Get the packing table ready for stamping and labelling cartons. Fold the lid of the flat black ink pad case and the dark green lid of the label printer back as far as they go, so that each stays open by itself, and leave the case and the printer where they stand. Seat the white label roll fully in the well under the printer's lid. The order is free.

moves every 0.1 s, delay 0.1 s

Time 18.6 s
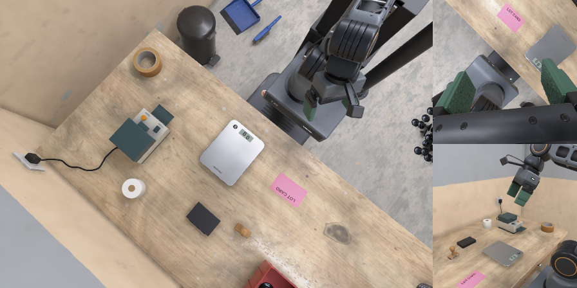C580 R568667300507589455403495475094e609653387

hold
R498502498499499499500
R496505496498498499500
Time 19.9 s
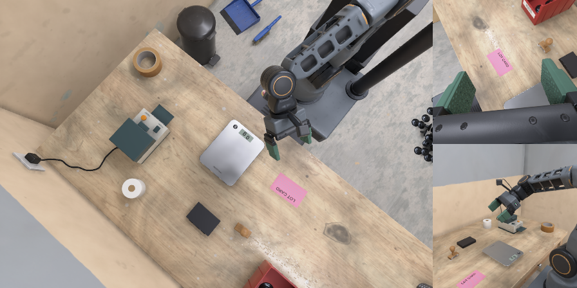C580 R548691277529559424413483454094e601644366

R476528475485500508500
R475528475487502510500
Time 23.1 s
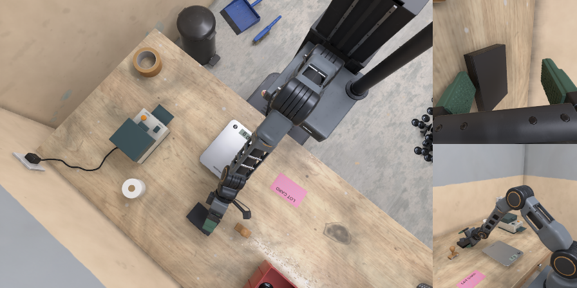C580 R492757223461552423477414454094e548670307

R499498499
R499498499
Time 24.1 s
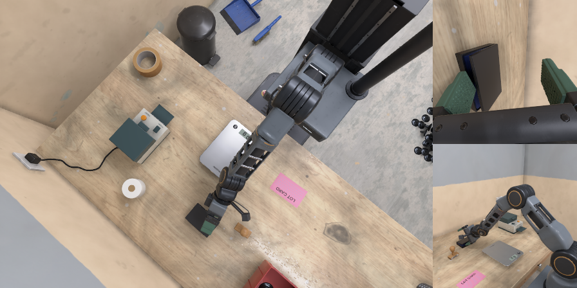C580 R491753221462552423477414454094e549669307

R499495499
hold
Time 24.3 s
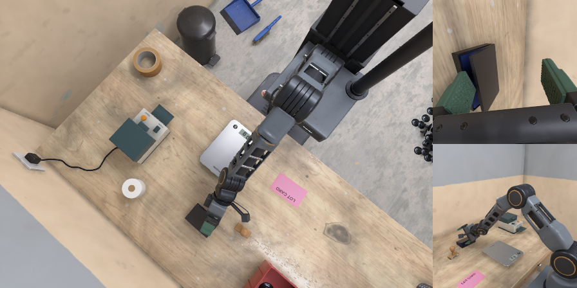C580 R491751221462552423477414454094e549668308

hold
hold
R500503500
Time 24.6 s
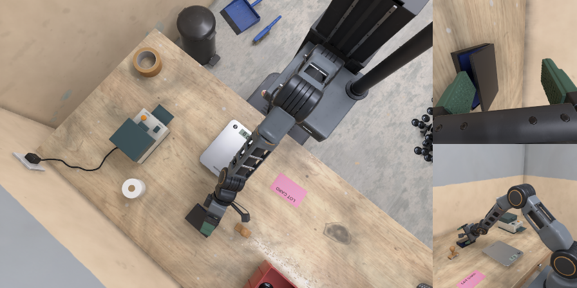C580 R491751221462552423477414454094e549668308

R499505499
R496504495
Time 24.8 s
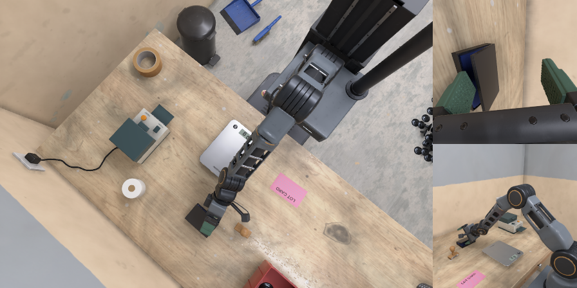C580 R491752221462552424477414454094e549669308

R494500493
R494493493500501500500
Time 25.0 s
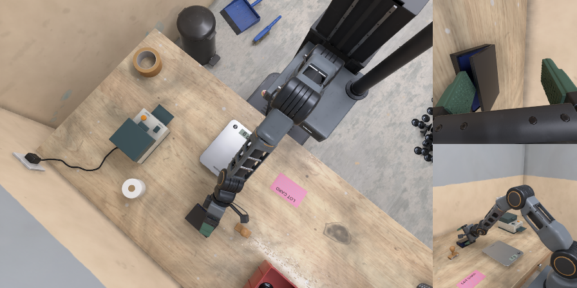C580 R489752219462552423477414454094e548670307

R495487494500502500500
R493483493499501500500
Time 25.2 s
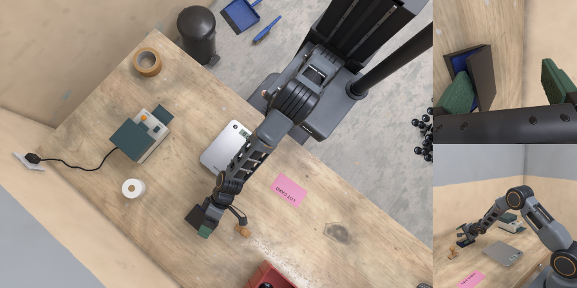C580 R488750218461552424476414454094e548670307

R490481490
R486482485499500501500
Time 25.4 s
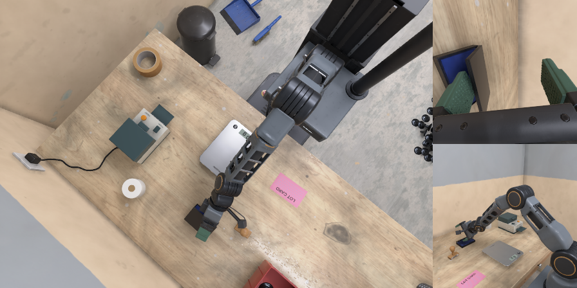C580 R487747216461551424476414455094e548670307

R484485482
R482491480
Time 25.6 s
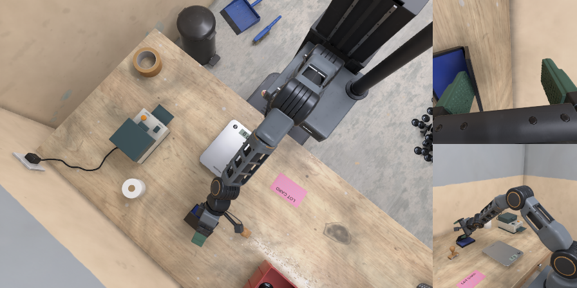C580 R484743213460551423477414455094e548671306

R480495478499501500500
R480503478
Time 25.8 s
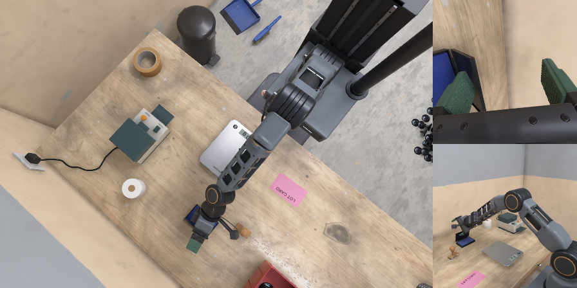C580 R480741208460551423477414455094e546674305

R481509479
R484514482
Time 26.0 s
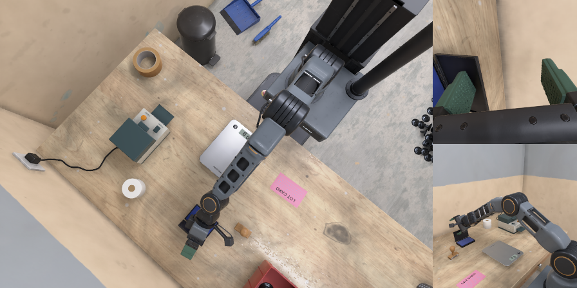C580 R475742203460550423476414455094e544679302

R487517484
R490519488
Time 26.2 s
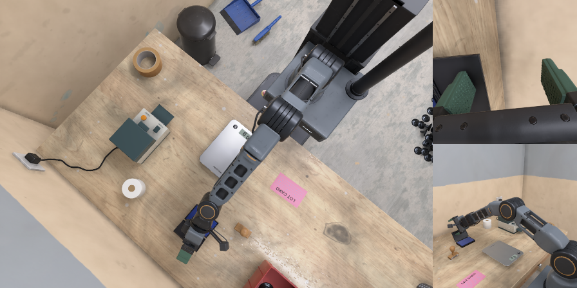C580 R472746200460551424476414455094e542686299

R493519492
R496514495
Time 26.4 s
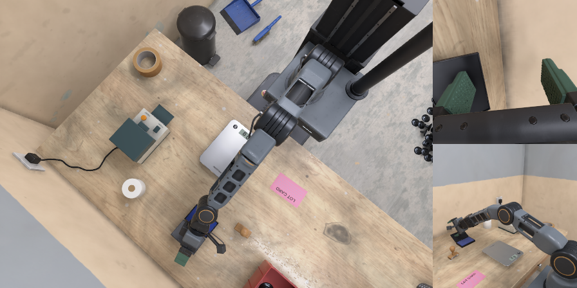C580 R470750197460551424476414455094e540692297

R498509497
R499507498
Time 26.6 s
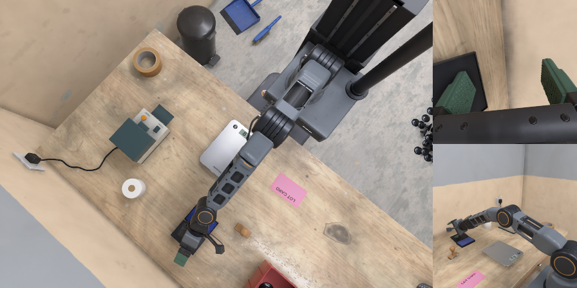C580 R469753196460551424476414455094e539696296

R499506499500500501500
R500503500
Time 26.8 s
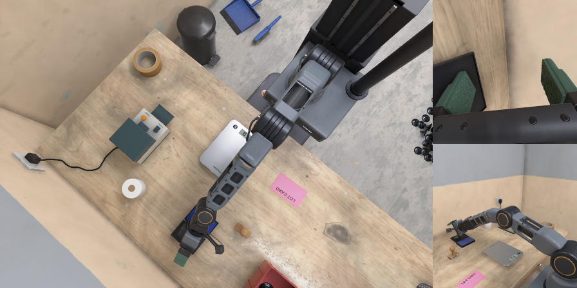C580 R469754196460550424476414455094e539697295

hold
R500500500
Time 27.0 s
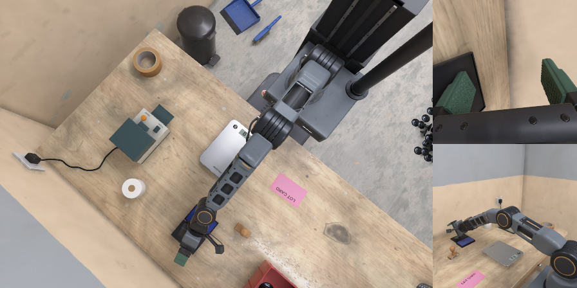C580 R469755196460550424477413455094e539698295

hold
hold
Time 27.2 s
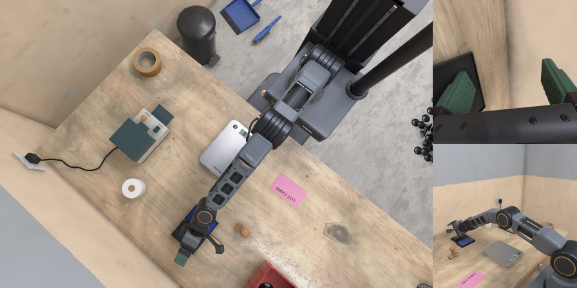C580 R469755196460550424477413456094e539698295

R499496501498502498500
R498491503497505496500
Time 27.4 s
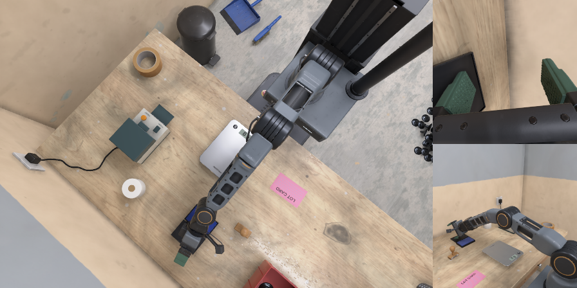C580 R469755196460550423476413456094e539698295

R493485508495510494500
R488482514492515491500
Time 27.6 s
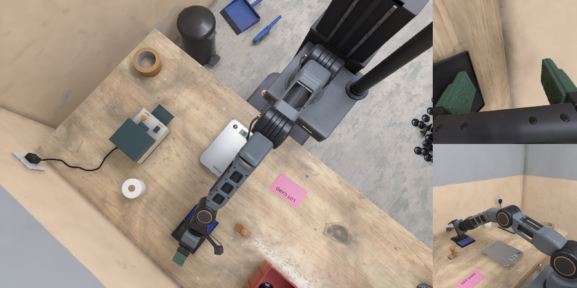C580 R468752197457549424471413460094e539696296

R481483520490519488500
R476485525489522486500
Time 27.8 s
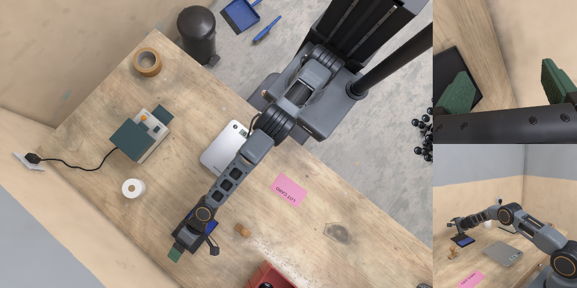C580 R464747202450548428456414474094e539691298

R474488528488523485500
R473491529488524486500
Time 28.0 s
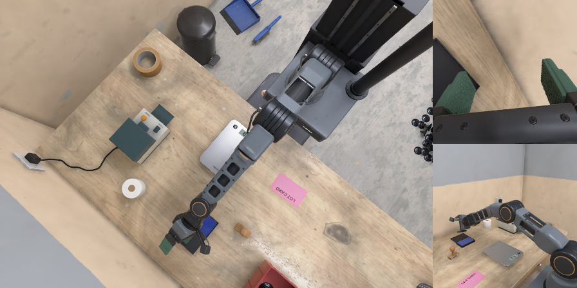C580 R459745206445547431446417486094e539690299

R473494529488524486500
R473496529487524486500
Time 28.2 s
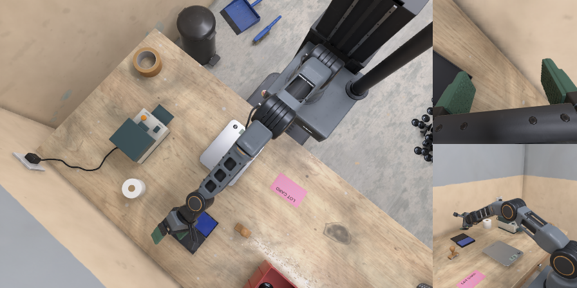C580 R453743213438548437436423504094e538688301

R473497529487524487500
R473498529487524488500
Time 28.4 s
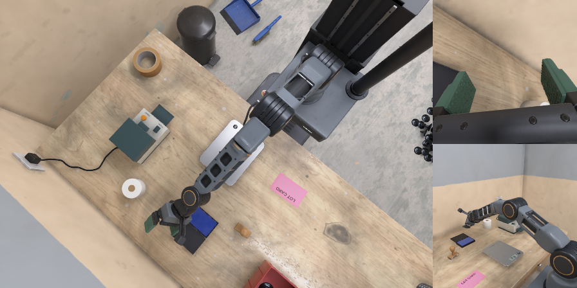C580 R447742219433549444431432524094e536687303

R473500529486524488500
R473501529486523488500
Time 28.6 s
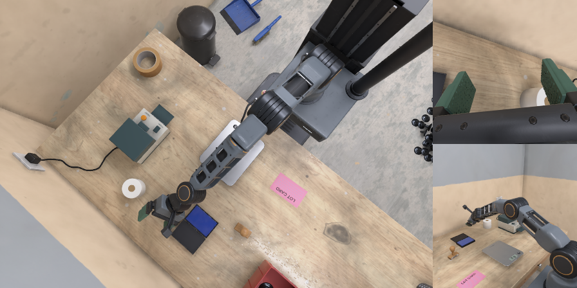C580 R441742226428550452431443544094e535687304

R474501529485523488500
R474502528484523488500
